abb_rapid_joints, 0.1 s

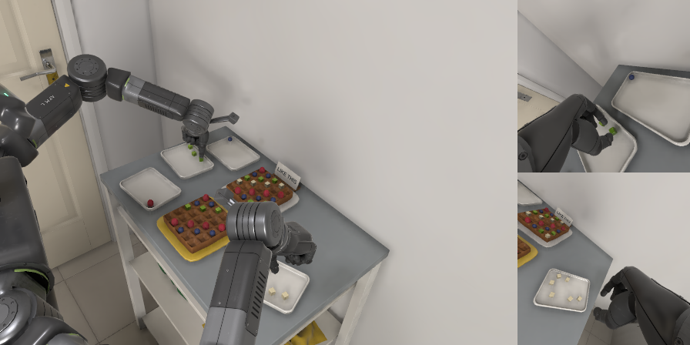R joints 111 66 -83 111 -98 77 -144, 493 -281 173, 0 0 -100, 98 18 0, 12, tips 15 27 125, 15 66 126, 6 44 74, -10 40 66, -22 39 60. L joints 114 33 -118 83 75 -92 119, 584 292 44, -1 0 -100, -32 -95 0, 8, tips 15 -31 124, 15 -63 126, 7 -44 74, -10 -40 66, -21 -39 60. Torso joints 235. Base. Camera 145 -672 827, 44 63 -63, 85 -53 6
T_ROB_R: MoveAbsJ [111.4,65.9,-83.4,111.0,-97.6,77.2,-143.5], vmax, fine, tool0;
T_ROB_R: g_MoveTo 12.4;
T_ROB_R: Set_thumb [15.0,27.3,124.6];
T_ROB_R: Set_index [15.1,65.8,125.6];
T_ROB_R: Set_middle [6.2,43.7,74.2];
T_ROB_R: Set_ring [-9.7,40.1,66.0];
T_ROB_R: Set_little [-21.6,39.2,59.6];
T_ROB_L: MoveAbsJ [113.9,33.1,-118.1,82.9,75.1,-92.3,118.6], vmax, fine, tool0;
T_ROB_L: g_MoveTo 7.8;
T_ROB_L: Set_thumb [14.9,-30.7,124.1];
T_ROB_L: Set_index [15.4,-63.3,125.5];
T_ROB_L: Set_middle [6.6,-43.7,74.3];
T_ROB_L: Set_ring [-9.8,-40.0,65.9];
T_ROB_L: Set_little [-21.1,-39.0,59.6];
Set_torso [235.2];
Set_base [0.0,0.0,0.0];

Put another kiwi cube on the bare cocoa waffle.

T_ROB_R: MoveAbsJ [111.4,66.0,-83.4,111.0,-97.6,77.2,-143.5], vmax, fine, tool0;
T_ROB_R: g_MoveTo 12.3;
T_ROB_R: Set_thumb [15.2,27.7,124.4];
T_ROB_R: Set_index [15.3,65.9,125.6];
T_ROB_R: Set_middle [6.2,43.6,74.2];
T_ROB_R: Set_ring [-9.7,40.1,66.1];
T_ROB_R: Set_little [-21.3,39.3,59.8];
T_ROB_L: MoveAbsJ [113.4,33.0,-118.2,82.7,74.6,-92.2,120.0], vmax, fine, tool0;
T_ROB_L: g_MoveTo 7.5;
T_ROB_L: Set_thumb [14.9,-30.6,124.2];
T_ROB_L: Set_index [14.7,-62.4,125.5];
T_ROB_L: Set_middle [6.6,-43.8,74.4];
T_ROB_L: Set_ring [-9.9,-39.9,65.8];
T_ROB_L: Set_little [-20.9,-39.0,59.7];
Set_base [-0.1,-0.1,0.0];
